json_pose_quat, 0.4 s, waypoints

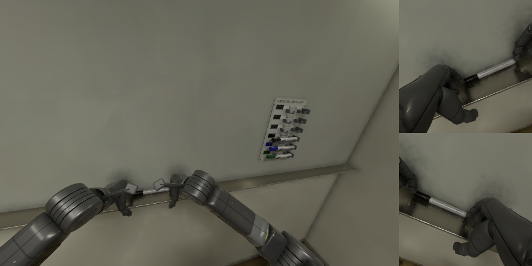R 634 -65 811, 20 28 -94, 98 -5 20, 41, tips 15 9 124, 12 86 125, 6 44 74, -9 41 66, -21 39 60. L 634 78 812, 20 -28 -94, -98 -3 -20, 41, tips 15 -9 124, 12 -86 124, 7 -44 75, -10 -40 66, -22 -39 59. Base. Head -17 6. Camera 225 -27 1231, 89 -29 -35, -28 -96 8
{"right": {"position": [0.634, -0.065, 0.811], "rotation": [0.029, -0.705, -0.688, -0.172], "gripper": 0.041, "thumb": [0.015, 0.009, 0.124], "index": [0.012, 0.086, 0.125], "middle": [0.006, 0.044, 0.074], "ring": [-0.009, 0.041, 0.066], "little": [-0.021, 0.039, 0.060]}, "left": {"position": [0.634, 0.078, 0.812], "rotation": [0.028, 0.697, -0.696, 0.172], "gripper": 0.041, "thumb": [0.015, -0.009, 0.124], "index": [0.012, -0.086, 0.124], "middle": [0.007, -0.044, 0.075], "ring": [-0.010, -0.040, 0.066], "little": [-0.022, -0.039, 0.059]}, "base": [0.000, 0.000, 0.000], "head": [-0.300, 0.101]}

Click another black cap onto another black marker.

{"right": {"position": [0.631, -0.054, 0.812], "rotation": [0.036, -0.690, -0.701, -0.176], "gripper": 0.039, "index": [0.019, 0.082, 0.126], "ring": [-0.010, 0.041, 0.065]}, "left": {"position": [0.631, 0.068, 0.813], "rotation": [0.035, 0.682, -0.709, 0.176], "gripper": 0.039, "thumb": [0.015, -0.010, 0.124], "index": [0.019, -0.082, 0.125], "middle": [0.007, -0.044, 0.074], "little": [-0.021, -0.039, 0.059]}}
